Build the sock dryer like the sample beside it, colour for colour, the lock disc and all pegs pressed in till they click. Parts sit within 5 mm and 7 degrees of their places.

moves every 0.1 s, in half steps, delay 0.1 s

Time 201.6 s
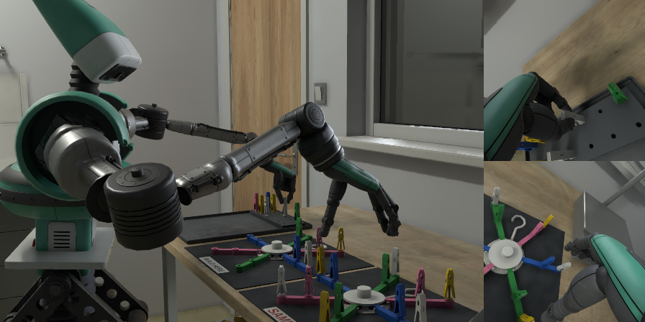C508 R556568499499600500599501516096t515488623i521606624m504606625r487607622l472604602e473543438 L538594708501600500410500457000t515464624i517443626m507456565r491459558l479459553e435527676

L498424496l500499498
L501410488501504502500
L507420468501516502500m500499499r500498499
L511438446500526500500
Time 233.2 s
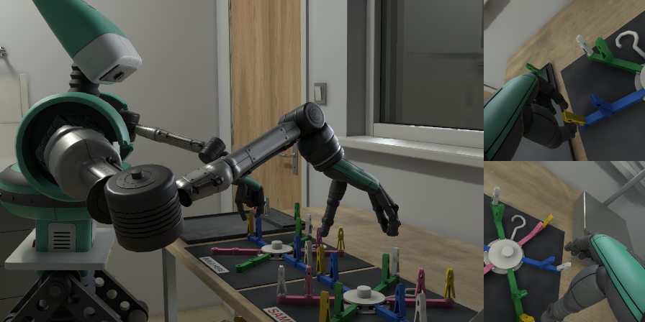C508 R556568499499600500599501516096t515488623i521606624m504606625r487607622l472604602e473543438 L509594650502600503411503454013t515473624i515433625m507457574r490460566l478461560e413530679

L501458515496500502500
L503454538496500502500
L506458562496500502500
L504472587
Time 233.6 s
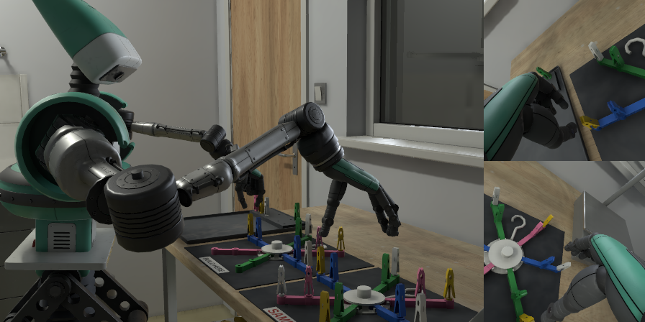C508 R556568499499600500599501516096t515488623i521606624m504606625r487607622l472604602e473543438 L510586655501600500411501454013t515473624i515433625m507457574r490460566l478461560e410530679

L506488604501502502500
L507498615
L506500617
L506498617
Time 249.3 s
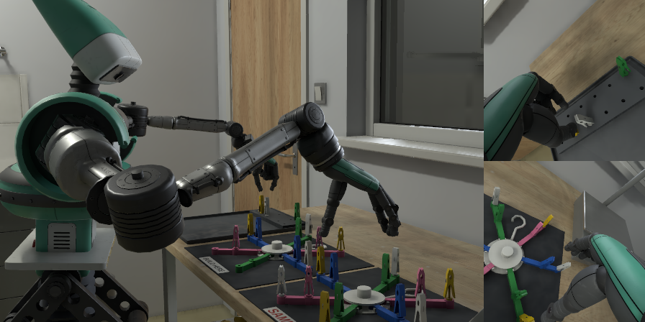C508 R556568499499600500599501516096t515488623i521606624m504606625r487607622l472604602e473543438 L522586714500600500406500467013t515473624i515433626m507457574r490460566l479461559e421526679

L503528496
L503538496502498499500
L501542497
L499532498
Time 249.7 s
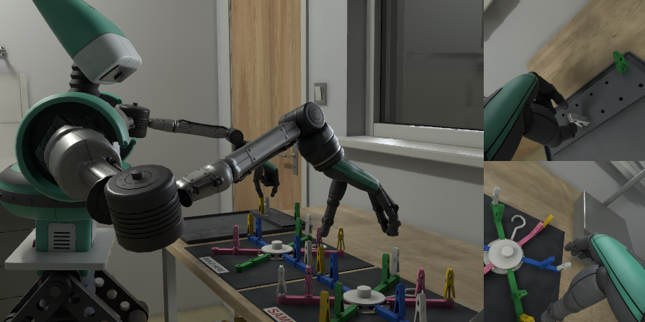C508 R556568499499600500599501516096t515488623i521606624m504606625r487607622l472604602e474543438 L523594713500600501406500466013t515473624i515433626m507457574r490460566l479461559e422527679

L500520500
L500508500
hold
hold
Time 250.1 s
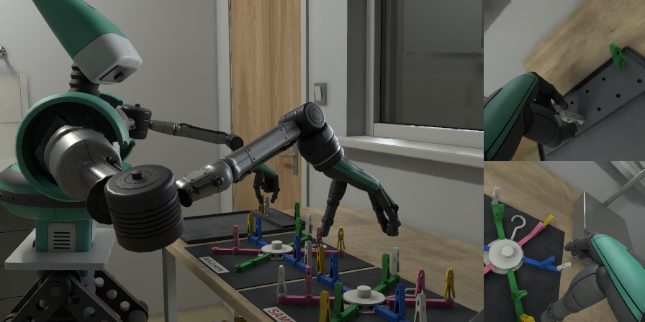C508 R556568499499600500599501516096t515488623i521606624m504606625r487607622l472604602e474543438 L523596713500600501406500466013t515473624i515433626m507457574r490460566l479461559e423528679

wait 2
Lt500497500i500504500
Lt500495500i501506500
Li501506500
Lt500496500i501506500
Lt500496500i501506500
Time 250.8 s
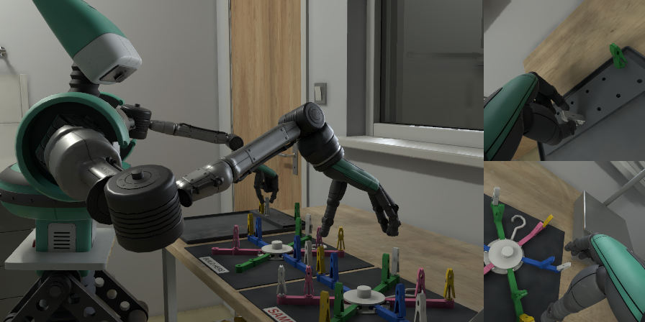C508 R556568499499600500599501516096t515488623i521606624m504606625r487607622l472604602e474543438 L523596713500600501406500466006t515468624i516439626m507457574r490460566l479461559e423528679

Lt500496500i501506500
Lt500499500i500503500
Lt500495498i500506497m500500499r500500499
Lt501491497i501510496m500500497r500500497l500499498
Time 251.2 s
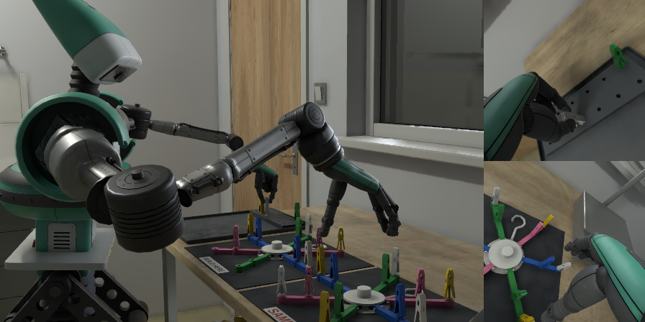C508 R556568499499600500599501516096t515488623i521606624m504606625r487607622l472604602e473543438 L523596713500600501406500466002t515467625i516443626m507457574r490460566l479461559e423528679

Lt501488496i502511496l501500497
Lm500500497r500500497l501499497
L500494500i502511496m500500497r500500497l501499497
L500484500m500500497r500500497
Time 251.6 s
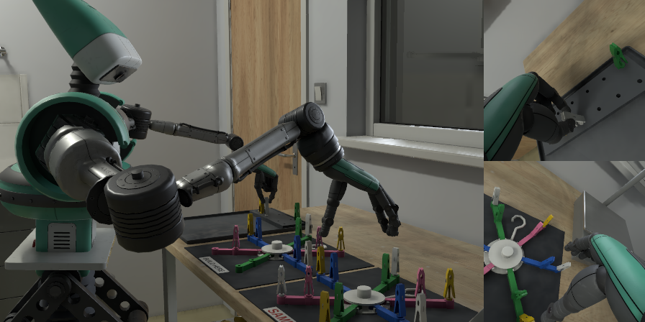C508 R556568499499600500599501516096t515488623i521606624m504606625r487607622l472604602e474543438 L523596713500600501406500466001t515466624i516444626m507457571r490460563l479461557e423528679

L500464500m500500497r500500497l500500498
L499444498
L497422495500498500500m500500497r500499497l500500498
L496410487498496501500
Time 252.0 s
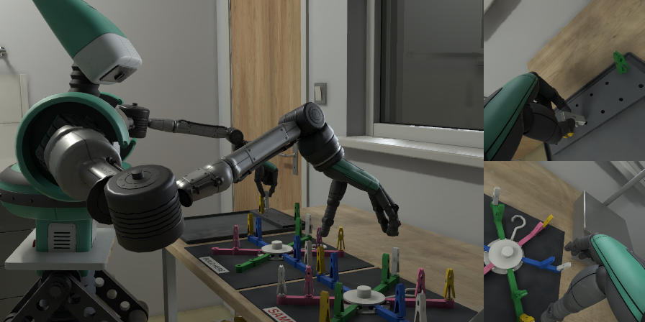C508 R556568499499600500599501516096t515488623i521606624m504606625r487607622l472604602e474543438 L523587713500600501406500466001t515466624i516444625m507456567r490460559l479460554e420527679

L494418465498490501500m500500497l500499498
L491438440500480500500r499499499
L486464411500472500500
L482482391498466501500m500499498r500499499l500499499
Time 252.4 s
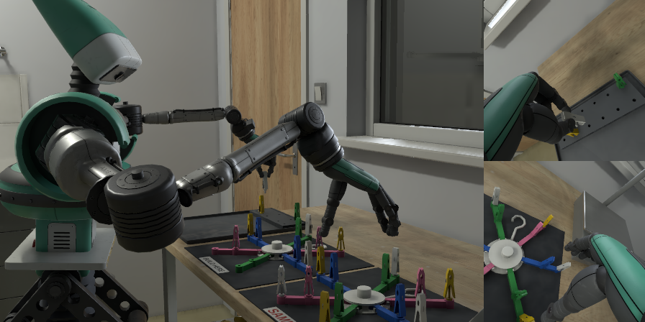C508 R556568499499600500599501516096t515488623i521606624m504606625r487607622l472604602e474543438 L521571703501600500410501456001t515466624i516444625m507456564r490459557l478459552e415527679

L483492382498462501500
L481496378499460503500
L480498376499460503500
Re500500500 L482498375498460501500e544474499
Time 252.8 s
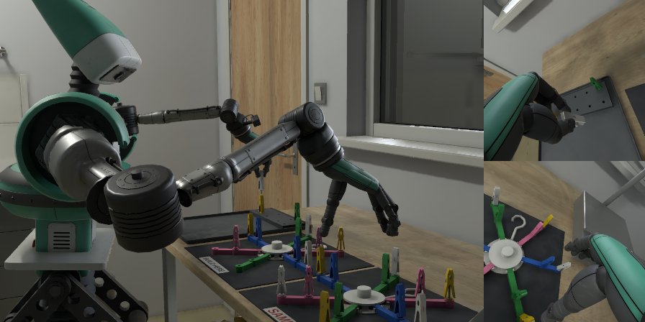C508 R556568499499600500599501516096t515488623i521606624m504606625r487607622l472604602e474543438 L518569681500600500424500435001t515466624i516444625m507455563r490458556l478458551e414527679

L482498375498460501500e562464494
L481496378499460503500e577458489
L480500376499462503500e591452478
L480498376499462503500
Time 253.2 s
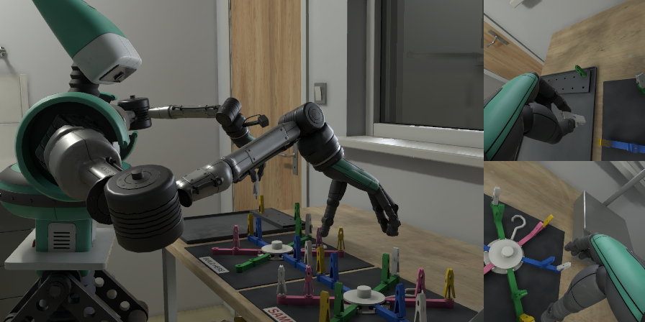C508 R556568499499600500599501516096t515488623i521606624m504606625r487607622l472604602e473543438 L513568651501600500450501413001t515466624i516444625m507455562r490458556l478458551e431518676

L480498376499460503500
L480498376497460504500e608450443
L482500384497464504500e598436428
L482498400499468503500e580430421
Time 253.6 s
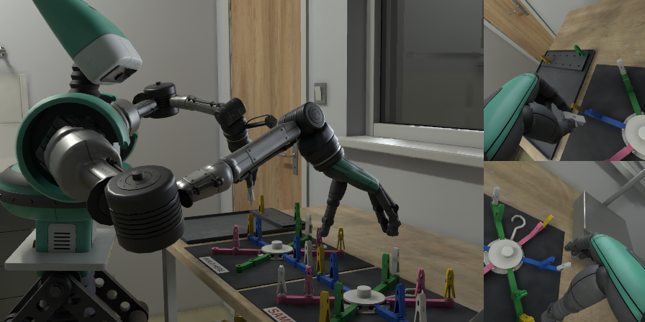C508 R556568499499600500599501516096t515488623i521606624m504606625r487607622l472604602e474543438 L509567625501600500477500403001t515466624i516444625m507455562r490458556l478458551e453506665

L486498427499476503500e554442432
L490500452499484503500e530458452
L495500476e516478472
hold
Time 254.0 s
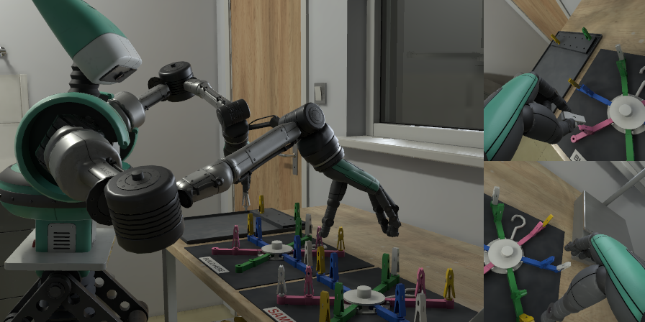C508 R556568499499600500599501516096t515488623i521606624m504606625r487607622l472604602e474543438 L507567611501600501492501400001t515466624i516444625m507455562r490458556l478458551e461497654

hold
L500502500498500501500
L500500500 B499500500
B492504501
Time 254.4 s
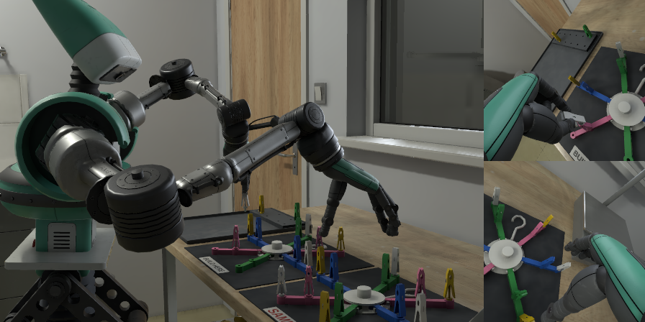C508 R556568500499600500599501516096t515488623i521606624m504606625r487607622l472604602e473543438 L506567611500600500493500400001t515466624i516444625m507455562r490458556l478458551e461497654

B478509502
B466514503
B461517504
B464516504
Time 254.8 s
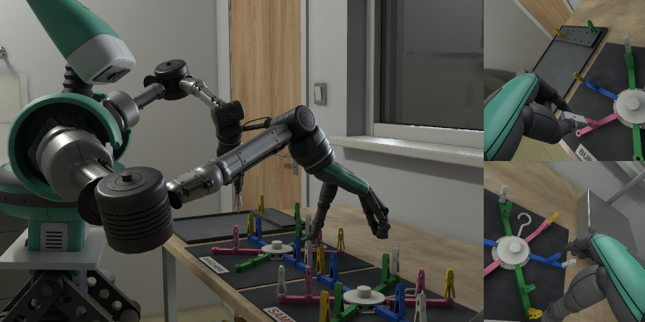C508 R546569503499600500599501516096t515488623i521606624m504606625r487607622l472604602e461543442 L496567614499600500493500400001t515466624i516444625m507455562r490458556l478458551e447497658

B474511502
Lt502488496r499499499
hold
hold
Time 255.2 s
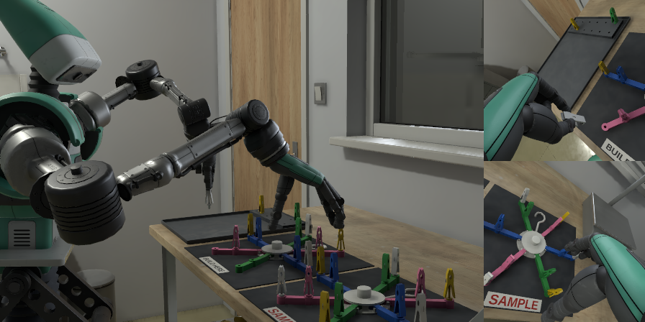C508 R533567507500600500599500517096t515488623i521606624m504606625r487607622l472604602e454543444 L483567618501600500494500400001t515466624i516444625m507455562r490458556l478458551e439497660

hold
hold
hold
hold
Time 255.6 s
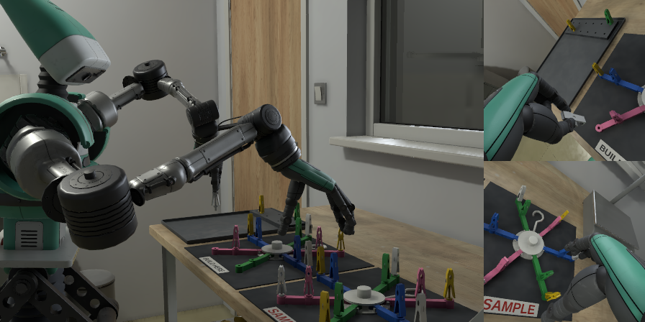C508 R536568506499600500599501517096t515488623i521606624m504606625r487607622l472604602e455543444 L486567617500600500494500400001t515465624i516444626m507455562r490457556l478458551e440497659

hold
hold
hold
L498512501501498502500t502486496i502514495m500500501r500500501
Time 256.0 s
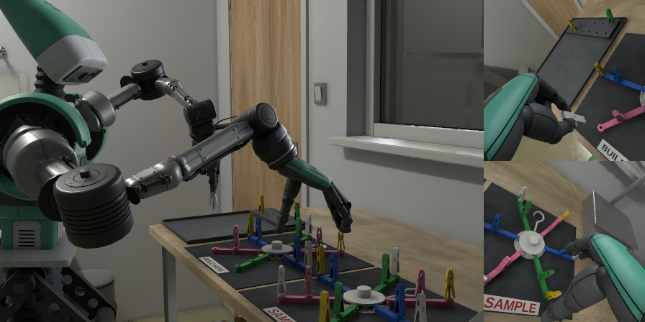C508 R537569506499600500599501517096t515488623i521606624m504606625r487607622l472604602e455543444 L486567617500600500494500400001t515465624i516444626m507455562r490457556l478458551e440497660

L499528503t503477491i504523489l500500501
L503550501502496504500t504471487i506529485
L504568500502496504500
L504576500t504471487i506529485r500500499l501500500
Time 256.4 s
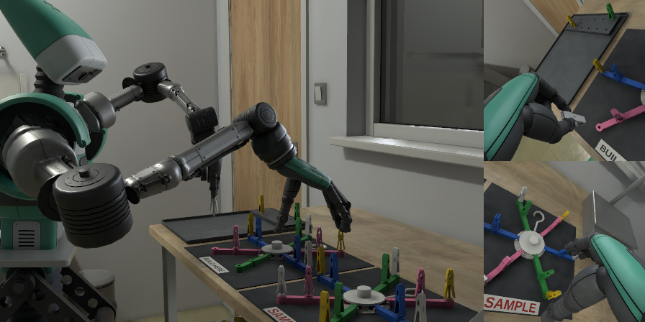C508 R536568506499600500599501517096t515488623i521606624m504606625r487607622l472604602e455543444 L486573617498600501496501400000t516465624i517444625m507455563r490457557l478458551e442500659

L501570502m500500499e522526490
L498552501500500500500
L497532499
L499516498
